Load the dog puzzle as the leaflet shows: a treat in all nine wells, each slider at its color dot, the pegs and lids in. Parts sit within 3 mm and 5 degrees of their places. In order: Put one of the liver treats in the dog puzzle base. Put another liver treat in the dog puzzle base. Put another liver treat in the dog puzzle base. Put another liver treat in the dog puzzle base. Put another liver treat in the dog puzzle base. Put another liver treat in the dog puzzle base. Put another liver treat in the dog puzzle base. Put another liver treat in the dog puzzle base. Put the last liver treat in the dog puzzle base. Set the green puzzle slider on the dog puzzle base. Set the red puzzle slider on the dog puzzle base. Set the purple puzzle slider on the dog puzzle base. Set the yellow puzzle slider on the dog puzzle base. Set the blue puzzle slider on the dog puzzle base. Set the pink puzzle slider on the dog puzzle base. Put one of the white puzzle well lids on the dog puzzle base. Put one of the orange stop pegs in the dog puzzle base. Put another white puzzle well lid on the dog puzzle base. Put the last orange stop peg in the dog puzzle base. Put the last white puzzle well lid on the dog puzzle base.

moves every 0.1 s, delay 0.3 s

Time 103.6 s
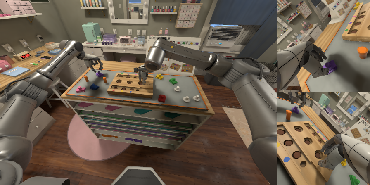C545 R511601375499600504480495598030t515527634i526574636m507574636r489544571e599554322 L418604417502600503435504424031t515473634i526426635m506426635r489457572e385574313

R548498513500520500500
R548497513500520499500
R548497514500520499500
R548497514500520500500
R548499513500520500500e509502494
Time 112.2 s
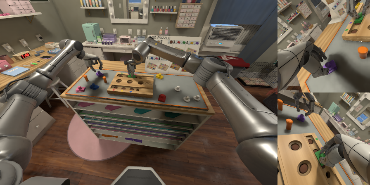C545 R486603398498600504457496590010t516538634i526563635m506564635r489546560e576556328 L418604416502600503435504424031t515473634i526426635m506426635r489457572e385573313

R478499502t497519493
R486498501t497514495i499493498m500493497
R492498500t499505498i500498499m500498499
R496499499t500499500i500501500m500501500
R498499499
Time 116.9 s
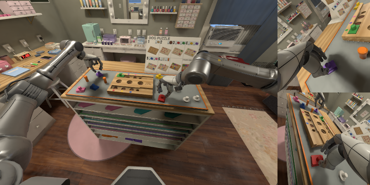C545 R539604348497600503443496582031t515527634i525574635m506574635r489544571e635556293 L418604417502600503435504424031t515473634i526426635m506426635r489457572e385574313

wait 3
R501502498
R501505498t500502500i500499500m501499500
R501508498t501505500i500496500m501495500
R500510499500499500500m500495500
R500509499t501504500i500496500m500495500
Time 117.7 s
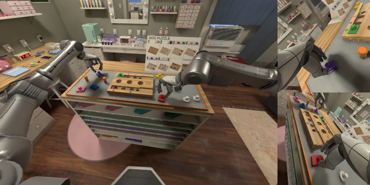C545 R539605348497600503443496582031t515527634i525574635m506574635r489544571e635556293 L418604417502600503435504424031t515473634i526426635m506426635r489457572e385574313

R500505499t501504500i500496500m500495500
Ri500496500m500495500
R501500499t501504500i500495500m500495500
Rt501504500i500495500m500495500
Rt500499500i500495500m500500499
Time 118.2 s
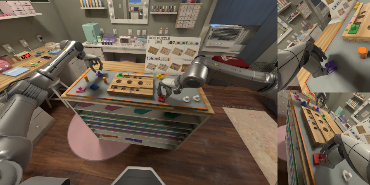C545 R539609348497600503443496582019t516533634i525569635m507568635r489544571e635559293 L418604417502600503435504424031t515473634i526426635m506426635r489457572e385574313

R500499499t500504499i500499500m500497499
R500497499t501513496i499496498m499494497r500500498
R500494499500501500500t502517495i499495498m499492497r500500497
R500489499500503500500t501515496i499494498r500500497
R499486499500505500500t501514496i499493498m500492497r500500497
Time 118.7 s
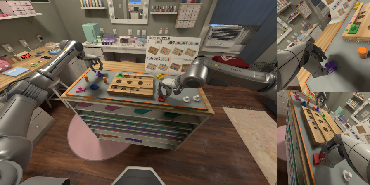C545 R539609348498600503443496582014t516534634i526564636m507565635r489544571e636559293 L418604417502600503435504424031t515473634i526426635m506426635r489457572e385574313

R498484500500509500500t501513496r500500497
R497485500500513500500t501513496r500500497
R495485501500517500500t501515495i498493497m500491496r500501497
R493485502501518500500t501517494i498492497m499490496r500501497
R491486503501519499500t501519493i498491496m499489495r500501497
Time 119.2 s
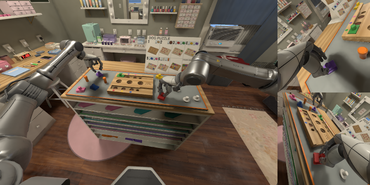C545 R538604348498600503449496586011t516537634i526564635m507564636r489544566e634556295 L418604417502600503435504424031t515473634i526426635m506426635r489457572e385574313

R489488504500519499500t501520493r500501497
R488490504500519500500t501520493i498490497
R487492504500519500500t501519493r499501499
R487494505500519499500t501519493
R486495505500519499500t501519493
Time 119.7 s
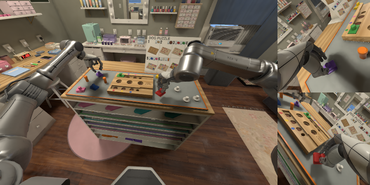C545 R535597350499600504480496598010t516537634i525564635m506564635r489545561e626552304 L418604417502600503435504424031t515473634i526426635m506426635r489457572e385574313

R485496506500519499500t501519493
R485497505500519499500t501519493e467492520
R486498505501519499500t501519493e465486518
R486498506501519500500t501519493e467482515
R486498506500519500500t501519493e467480513
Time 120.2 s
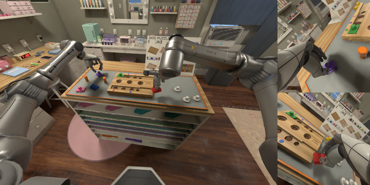C545 R529595353500600504511496599010t516537634i525564635m506564635r488546560e611550315 L418604417502600503435504424031t515473634i526426635m506426635r489457572e385574313

R486499505500518500500t500519493e465484512
R486499505500517500500t500519493e466484510
R488500505500516500500t500519493e468486508
R489502505500514500500t500519493e471487506
R490503504501511500500t500519493e476488504
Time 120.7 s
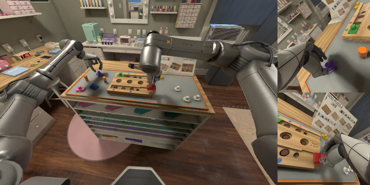C545 R520593357502600504547496588010t516537634i525564635m506564635r488546560e593540323 L418604417502600503435504424031t515473634i526426635m506426635r489457572e385573313

R493506502501507500500t500519493e484490502
R497508501500503500500t500519493e488497502
R499507500500501500500t499516494i499491496m500491496e494498501
R501505499t499513496i499493497m500493497e496497500
Rt499513496e498499500
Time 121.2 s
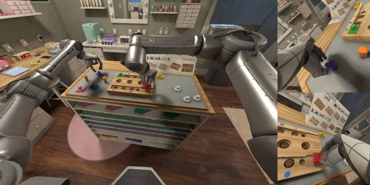C545 R514595360503600504566495575010t516537634i525564635m506564635r488546560e581533326 L418604417502600503435504424031t515473634i526426635m506426635r489457572e385573313

Rt499514496
Rt499514496
Rt499514496
Rt499514495
Rt499514495
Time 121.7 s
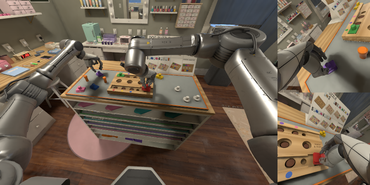C545 R514598360503600504567495574011t516536634i526563635m506564635r488546560e579531326 L418604417502600503435504424031t515473634i526426635m506426635r489457572e385573313

R500500499500497500500t499514495e499496499 L501500499
R500501499499493498500t499514496e499487497 L501502499
R501502499499492498500t498514496 L501506499t500497500i500502500m500503500
R501504498t499516495m500492497 L501509498t501496500i500504500m500505500
R501507498t498514495m500493497 L502510498
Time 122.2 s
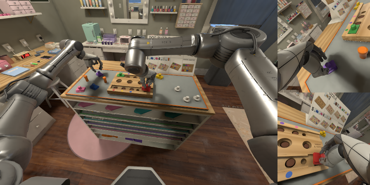C545 R514598360503600504566495575011t516536634i526563635m506564635r488546560e579531325 L418604417502600503435504424031t515473634i526426635m506426635r489457572e385573313

R501507499t498514495 L502507499t501496500i500504500m500505500
R501504499t498514496 L501503499i500504500m500505500
R501501499t498514496 Lt500497500i500504500m500505500
Rt498514496 Lt500497500i500504500m500505500
Rt498514495 Lt500497500i500504500m500505500
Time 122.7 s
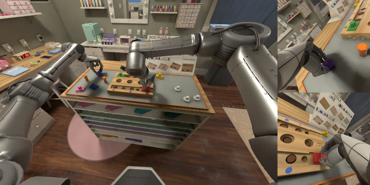C545 R514601360505600503560495580011t516536634i526563635m507564636r488546560e579529325 L418608417502600503435504424022t515469634i526430635m506431635r489457572e385576313

Rt498514495 Lt501496500i500504500
R499500499499500499500t498514495 Lt500499500i499500500m500501500
R497502499t498514496 Lt501492498i499503499m500504498r500500498
R493503500t498514496 Lt501484495i499507497m500507496r500500497
R488501501t498514496 Lt502479492i499510496m500510494
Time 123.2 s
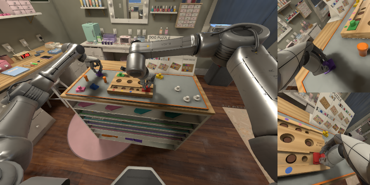C545 R514601360504600503560495580011t516536634i526563635m507564635r488546560e579529325 L418608417502600503435504424013t516466634i526436636m506438636r489457572e385576313

R480499501t498514495 Lt502480493r500500497
R471499502t498514495 Lt502480493i498510497m499510496r500500497
R463499504t498514495 Lt502481494r500500497
R457499505t498515495m500492497 Lt502481494r500499497
R454499505t498517494i498492497m500491496 Lt502481493i497511496r500499497
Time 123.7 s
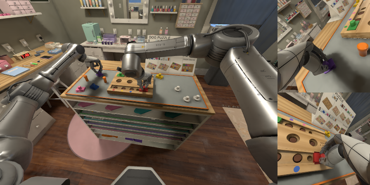C545 R508602361505600502560495580011t516536634i526563635m507564635r488546560e572530326 L418608417502600503435504424010t516463634i526436635m507438635r489457568e385576313

R453499505t498519493i498491497 Lt502481493r500499497
R453499506t499520493m499490495 Lt501481493r500499497
R454499506t498520493 Lt501481493
R459499505t498520493 Lt501481493r500499498
R466499503t498520493 Lt501481493m500508496r500499499
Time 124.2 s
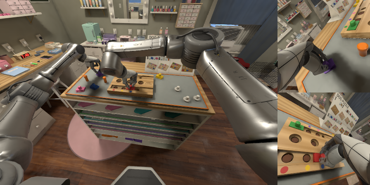C545 R486602364506600501560495580010t516537634i525563635m507564635r488546560e550532327 L418608417502600503435504424010t516463634i526436635m506439635r489456563e386576313

R475499502t498520493 Lt501481493r500498499
R482499501t498520493 Lt501481493
R489499501t499510497i499495498m500495498 Lt501481493
R494499500t500499500i500499500m500499500 Lt501481493
R497499500i500501500m500501500 Lt501481493
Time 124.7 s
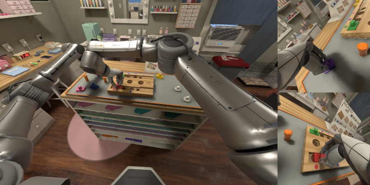C545 R466602367506600501560495580010t516537634i525563635m506563635r488546560e530535323 L418608417502600503435504424010t516463634i525436635m506439635r489454560e386576313

Lt501481493i498512496
Rt500500499i500501500m500501500 Lt501481493
Rt500499500i500501500m500501500 Lt501481493
Rt499496500i500506500m500505500 Lt500481493
Rt499492500i500509500m500511499r500498505 Lt500481493
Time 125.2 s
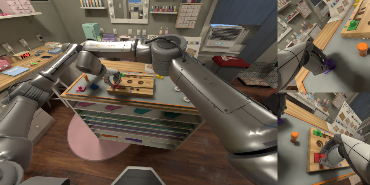C545 R462602367506600502560495580014t516535634i526565635m506565636r488546560e526536322 L418608417502600503435504424010t516463634i526436635m506439635r489453560e386576313

Rt499494500m500508499r501499506 Lt500481493
R502498498m500504500r501499506 Lt500481493
Rr500499506 Lt500481493
Lt500481493
Rr500499503 Lt500481493
Lt500481493
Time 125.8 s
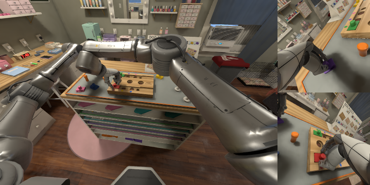C545 R462602367505600502560495580030t515528634i526574635m506575635r489545566e526536322 L418608417502600503435504424010t516463634i526436635m506439635r489453560e386576313

Rr500500501 Lt500481493
R501497499 L501497499t500481493
R502494499 L501493498t500481493
R503488500 L502487498t500481493
R507482501500499500500 L504480498t500481493
R517479506500496500500 L511473497500498500500t500481493
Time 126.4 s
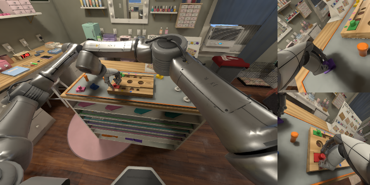C545 R462602367505600502560495580031t515527634i526574635m506574635r489544571e526536322 L418608417502600503435504424010t516463634i526436635m506439635r489453560e386576313

R528480511500494500500 L519469494500497500500t500481493
R540484517500490501500 L532471491500495500500t499481493
R547489521500487501500 L543477489501492500500t499481493
R551494523499485501500 L551485488501491500500t499481493
R551497523499485500500 L553492487500491499500t499481493
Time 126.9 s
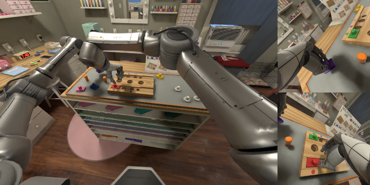C545 R468594370505600503556495583031t515527634i526574635m506574635r489544571e534530323 L422598416502600503437504422010t516463634i526436635m506439635r489453560e386572314

R550498523500484501500 L554497487500491499500t499481493
R550499523500484501500e558508499 L555499487500491500500t499481493
R551499523500485501500 L555498486500491500500t499481493
R551499522500485501500 L555498486501491500500t499481493
R551499522500485501500 L554500486501491500500t499481493i498512495
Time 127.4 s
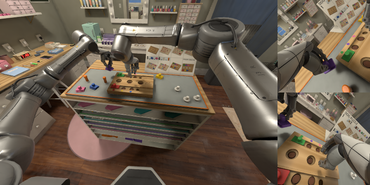C545 R493591382504600503532496595031t515527634i526574635m506574635r489544571e564526326 L447591410502600504450505413010t516463634i526436635m506439635r489453560e390574316

R551499523500485501500 L554500487500491500500t499481493
R551500523500485501500 L554499487500491500500t499481494m500507497e536501516
R551502523500485501500 L555499486500491500500t499481493
R548506521500485501500 L554499486501491500500t499481493
R544511520500487501500 L554500487501492500500t499481493
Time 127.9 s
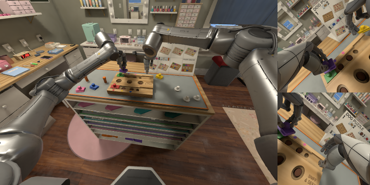C545 R519591395502600503504497600031t515527634i526574635m506574635r489544571e592531322 L475591403502600505466506406009t516463634i526436635m506439635r489453560e404578323

R534517515501491501500 L552501487500492500500t499481493
R522521510501495501500 L549503487500493500500t499481493
R511519504 L540505489500495500500t499481493
R503514501 L531507491t499481493
R499509499 L518509494501499499500t499481493
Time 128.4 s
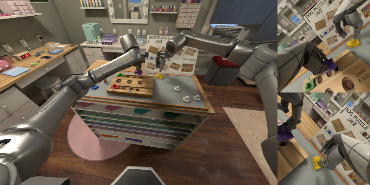C545 R542596406500600503480497598031t515527634i526574635m506574635r489544571e607540316 L503592397501600506481506402010t516463634i526436635m506439635r489453560e425578330

R498505499 L508510497t499481493e506503500
L501508499t499481493e502502500
L500505499t499481493
L499502498t499481493
L499500498500500500500t498481493
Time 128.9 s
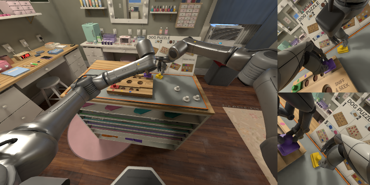C545 R545604407499600504479496598031t515527634i526574635m506574635r489544571e608545316 L518596393501600507486507401010t516463634i526436635m506439635r489453560e437580331

Lt498481493
Lt498481493
Lt498481493
Lt498481493
R498499499 L498499499t498481493
R497499499 L497499500t498481493
R497498499 Lt498481493
L498499499t498481493
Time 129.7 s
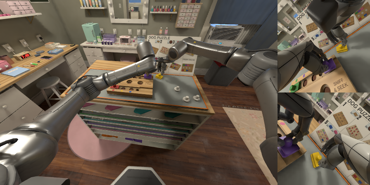C545 R545604407499600504479496598031t515527634i526574635m506574635r489544571e609545316 L518598393501600507486507401010t516463634i526436635m506439635r489453560e437581331

Lt498481493
R499499498 Lt498481493
R499500498 L499499499500499500500t498481493
R498502498 L500500498501498501500t498481493
R498506498t500502500i500498500m500497500 L501502497501497502500t498481493i497512496
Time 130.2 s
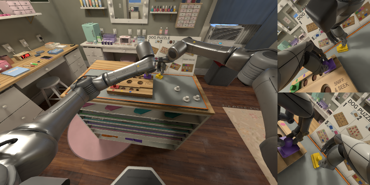C545 R544604407499600504479496598031t515527634i526574635m506574635r489544571e608545316 L517598393501600507486507401010t516463634i526436635m506439635r489453560e437581331

R499509498t501504500i500496500m500495500 L500504498t498481493
R500510498i500496500m500495500 L500506499t498481493
R499507499t501503500i500495500m500495500 L499506499t498481493
R499504499t500503500i500495500m500495500 L499504498t498481493
Ri500495500m500495500 L499502498t498481493
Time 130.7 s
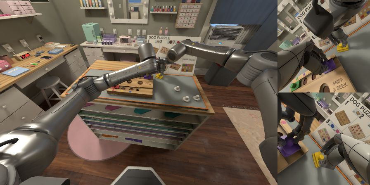C545 R544606407499600503479496598027t515529634i526572635m506572635r489544571e608546316 L518599393499600507489507401010t516463634i526436635m506439635r489453560e438581331

R499499498t500503500i500495500m500495500 Lt498481493
Rt500503500i500495500m500495500 L499499499t498482493
Rt501503500i500496500 Lt498482493
Rt500506498i499498499m500497498r500500499 L498500499499500499500t498482493
Rt501514495i498495497m500494496r500500497 L496502500498500499500t498481494
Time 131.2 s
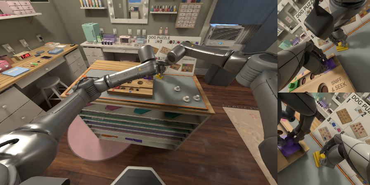C545 R544609407499600504479496598014t516533634i526564635m506564636r489544571e608547316 L518601393499600507489507401010t516463634i526436635m506439635r489453560e438582331

R499499499t502521493i498492496m500491495 L493503501497500499500t498482494
Rt502519494i499491497r500500497 L489501501t498482494
Rt501519494i499490497r500500497 L482499502t498481493
Rt501518494r500500497 L474499503t498481493
Rt501518494r500501497 L466499504t498481493
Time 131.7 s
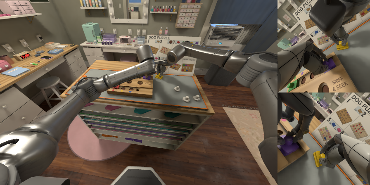C545 R544609407499600504479496598011t516536633i525563635m507562635r489544568e608547316 L516602394500600504489504401010t516463634i526436635m506439635r489453560e437583330

Rt501518494r500501497 L459499504t497481493e468500495
Rt501518494r500501497 L455499505t497481493
Rt501518494r500501497 L455499505t497481493
Rt501519494 L459499504t497481493
Rt501519494r500501498 L466499504t497481493
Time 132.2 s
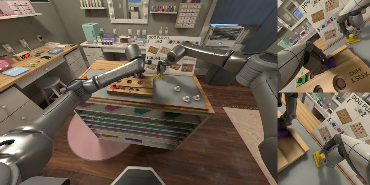C545 R544609407499600504479496598010t516536634i526562635m507562635r489545564e608547316 L500602396500600504489504401010t516463634i526436635m506439635r489453560e425584329

Rt501518494r500501499 L474499503t497481493
Rt501518494 L482499502t497481493
Rt501518494 L488499500t498489496i499508497m500504498
Rt501518494 L493499500t500498500i500501500m500501500
Rt501518494 L496499500t500501500i500499500m500499500
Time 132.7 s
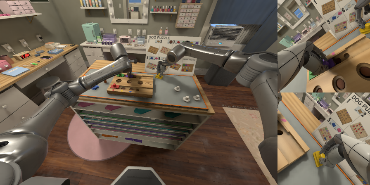C545 R544609407499600504479496598010t516536634i526563635m507562635r489546560e608547316 L482602399500600504489504401010t516463634i526436635m506439635r489453560e410584324

Rt501518494 L498499499
Rt501518494 Li499499500m500499500
Rt501518494 Lt500500499i500499500m500499500
Rt501518494 Lt499504500i500496500m500495500
Rt501518494 Lt499508500i500492500m500487500r500502504
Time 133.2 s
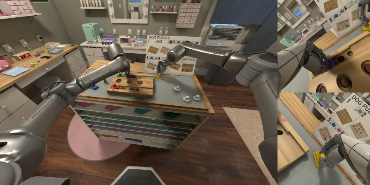C545 R544609407499600504479496598010t516536634i526563635m507562635r489546560e608547316 L479602399500600504489504401013t516466634i526434636m506438635r489453560e408584323

Rt502518494 Lt499508501r500501505
Rt502518494 L501499499t499504500m500493500r500501506
Rt502518494 Lr500501506
Rt502518494
Rt502518494 Lr500502504
Rt502519494
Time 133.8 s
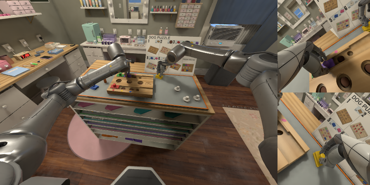C545 R544609407499600504479496598010t516536634i526563635m507562635r489546560e608547316 L479602399500600504489504401032t515473634i526426636m507425635r489454565e408584323

Rt502519494
R500497499t502518494 L500497499
R500494499t502518494 L500494499
R499488498t502518493 L497489498500501500500
R499483497500499500500t502518494 L493484496
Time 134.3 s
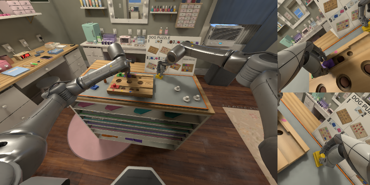C545 R544609407499600504479496598010t516536634i526563635m507562635r489546560e608547316 L480602399500600504489504401032t515473634i526426636m507425635r489457571e408584323

R495478491500497500500t502518494 L481483491500504500500
R490475483500495500500t502518494 L469486486500508500500e468492487
R481476472501492500500t502518494 L457492482500512500500
R475480462501489500500t502518494 L449496480500514500500
R473487456500488500500t502518494 L446499478499516499500
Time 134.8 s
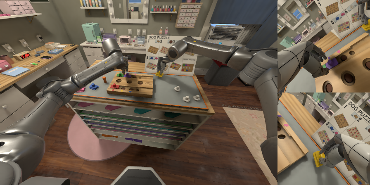C545 R543601405499600504476496597010t516536634i526563635m507562635r489546560e609544315 L474596397500600504485504401032t515473634i526426636m507425635r489457571e405582323

R472492454499488500500t502518494 L446499478499516499500
R471495454499487500500t502518494 L446499479499516500500
R471497454499487500500t502519494 L446499479499516500500
R472498455499488501500t502519494 L448500479499516499500
R474500457499488501500t502518494 L450502479499515499500
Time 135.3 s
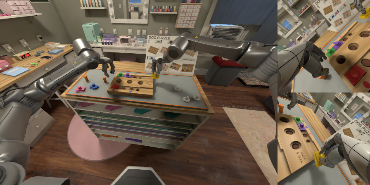C545 R530594385499600505458495590010t516536634i526563635m507562635r489546560e614539312 L448595387501600504459505409032t515473634i526426636m507425635r489457571e380580307

R478502463500491500500t502518494 L458507483499512500500
R482505470499494500500t502519494 L468513487500508500500
R488508480t502519494 L482516493500505500500
R495510489499498501500t502519494 L492515496
R499508496t502519493 L499510498
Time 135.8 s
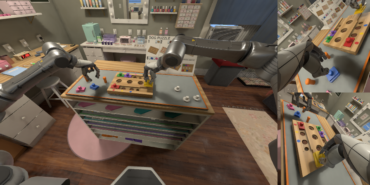C545 R517594364498600505441494581010t516536634i526563635m507562635r489546560e615537312 L424597378503600503438504422032t515473634i526426636m507425635r489457571e362574287

R501505498t502518493 L501506499
R501502498t502518493 L501503499
Rt502518493
Rt502518494
Rt502518494
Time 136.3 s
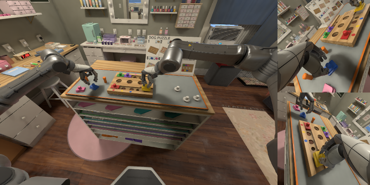C545 R514598360497600504439495579010t516536634i526563635m507562635r489546560e614539312 L420604376503600503435504424032t515473634i526426636m507425635r489457571e360576282

Rt502518494
Rt502518494
Rt502518494
R503500499t502518494 L501498499
Rt502518494
Rt502519494
Rt502519494
Rt502519494
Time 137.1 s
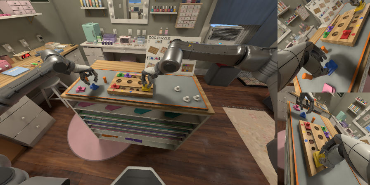C545 R514598360497600504439495579010t516536633i526563635m507562635r489546560e614539312 L420604376503600503435504424032t515473634i526426636m507425635r489457571e360576282

Rt502518494 L501500498
R500500500501501500500t502518494 L502502498
R500502500t502519494 L502505498t500499501i500504500m500503500
R500505499t502519494 L502508498t501496501i500506500m500505500
R501507499t502519493 L502510499i500506500m500505500
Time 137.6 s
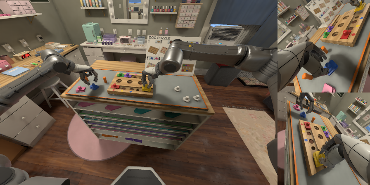C545 R515598360497600504439495579010t516536634i526563635m507562635r489546560e615540312 L420604376503600503435504424032t515473634i526426636m507425635r489457571e360576282

R501507499t502519493 L501508499t501494500i500506500m500505500
R501505499t502519493 L501504499t501494500i500506500m500505500
Rt502519493 L501501499t501494500i500506500m500505500
Rt502519493m499491496 Lt501494500i500505500m500505500
Rt502518493 Lt500497499i500502499m500501499
